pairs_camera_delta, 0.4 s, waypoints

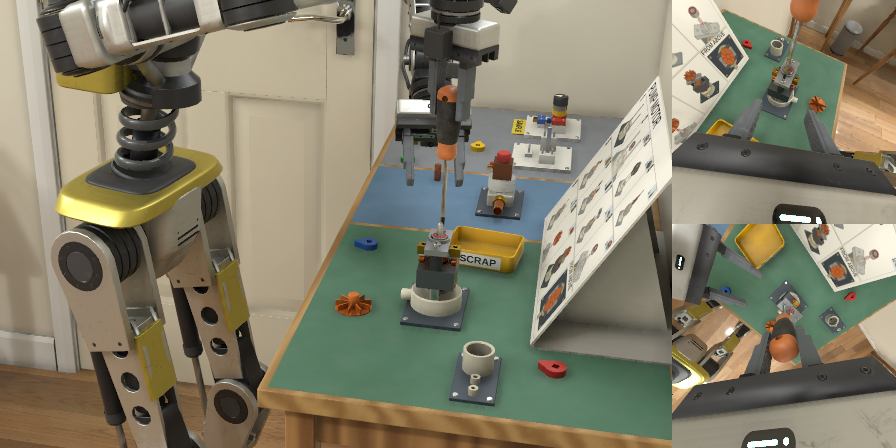R 152 -155 1448, -1 91 41, 74 29 -61, 32. L 144 -70 1585, -1 89 -46, -100 -2 0, 60. Base. Camera 753, 1 -91 -42

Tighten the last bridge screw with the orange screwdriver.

R: position x=+0 y=-16 z=-7 rotation rx=+0.2 ry=-17.8 rz=-8.2 grip=-10 | L: position x=+0 y=+0 z=+0 | base forward=+0 left=+0 turn_left=+0.0
